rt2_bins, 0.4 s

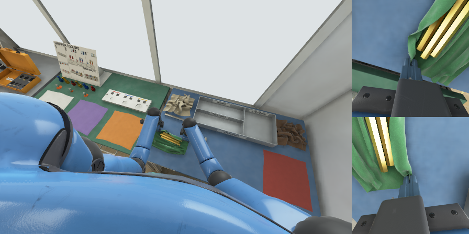R 440 48 27, 0 0 -100, 100 -3 0, 2. L 451 260 24, 1 0 -100, -99 -15 -1, 2. Base. Camera 95 20 896, 49 15 -86, 29 -96 0

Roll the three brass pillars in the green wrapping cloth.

0 128 128 128 128 128 128 209 128 128 128 128 128 128 209 128 128 128
